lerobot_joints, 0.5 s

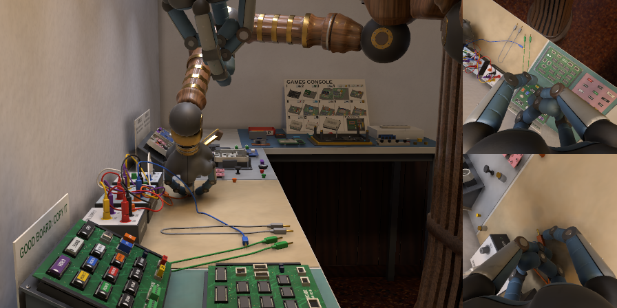R joints 27 98 -123 107 82 -95 -8, 603 -267 18, -2 -64 -77, 3 77 -64, 0, tips 0 20 150, 20 1 178, 0 -24 107, -18 2 177. L joints 73 103 -75 105 129 -101 26, 540 367 363, -23 -30 -93, -96 25 15, 0, tips 0 -20 150, 20 0 179, 0 24 108, -20 0 179. Torso joints 301. Base. Camera 581 1174 383, -6 -98 -18, -100 6 0
{"right_j1.pos": 27.2, "right_j2.pos": 98.4, "right_j3.pos": -123.2, "right_j4.pos": 107.1, "right_j5.pos": 82.1, "right_j6.pos": -94.7, "right_j7.pos": -7.9, "right_grip.pos": 0, "right_thumb_x.pos": 0.0, "right_thumb_y.pos": 20.0, "right_thumb_z.pos": 149.7, "right_index_x.pos": 20.4, "right_index_y.pos": 1.3, "right_index_z.pos": 178.1, "right_middle_x.pos": 0.0, "right_middle_y.pos": -24.4, "right_middle_z.pos": 106.9, "right_ring_x.pos": -17.9, "right_ring_y.pos": 2.1, "right_ring_z.pos": 177.5, "left_j1.pos": 73.3, "left_j2.pos": 102.8, "left_j3.pos": -74.8, "left_j4.pos": 104.6, "left_j5.pos": 128.6, "left_j6.pos": -101.0, "left_j7.pos": 25.5, "left_grip.pos": 0, "left_thumb_x.pos": 0.0, "left_thumb_y.pos": -19.9, "left_thumb_z.pos": 149.7, "left_index_x.pos": 20.3, "left_index_y.pos": 0.1, "left_index_z.pos": 178.6, "left_middle_x.pos": 0.0, "left_middle_y.pos": 23.6, "left_middle_z.pos": 107.6, "left_ring_x.pos": -20.1, "left_ring_y.pos": 0.2, "left_ring_z.pos": 178.6, "t1.pos": 300.6, "forward.pos": 0.0, "left.pos": 0.0, "turn_left.pos": 0.0}

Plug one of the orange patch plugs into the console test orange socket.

{"right_j1.pos": 27.0, "right_j2.pos": 97.5, "right_j3.pos": -122.4, "right_j4.pos": 104.3, "right_j5.pos": 85.9, "right_j6.pos": -96.1, "right_j7.pos": -4.4, "right_grip.pos": 0, "right_thumb_x.pos": 0.0, "right_thumb_y.pos": 25.7, "right_thumb_z.pos": 141.7, "right_index_x.pos": 22.1, "right_index_y.pos": 3.0, "right_index_z.pos": 179.2, "right_middle_x.pos": 0.0, "right_middle_y.pos": -25.9, "right_middle_z.pos": 112.9, "right_ring_x.pos": -17.5, "right_ring_y.pos": 2.9, "right_ring_z.pos": 177.4, "left_j1.pos": 73.3, "left_j2.pos": 102.9, "left_j3.pos": -74.7, "left_j4.pos": 104.5, "left_j5.pos": 128.7, "left_j6.pos": -101.1, "left_j7.pos": 25.5, "left_grip.pos": 0, "left_thumb_x.pos": 0.0, "left_thumb_y.pos": -25.6, "left_thumb_z.pos": 141.4, "left_index_x.pos": 19.9, "left_index_y.pos": 0.0, "left_index_z.pos": 178.2, "left_middle_x.pos": 0.0, "left_middle_y.pos": 25.6, "left_middle_z.pos": 112.9, "left_ring_x.pos": -19.6, "left_ring_y.pos": -0.2, "left_ring_z.pos": 178.2, "t1.pos": 299.5, "forward.pos": 0.1, "left.pos": -0.1, "turn_left.pos": 0.0}
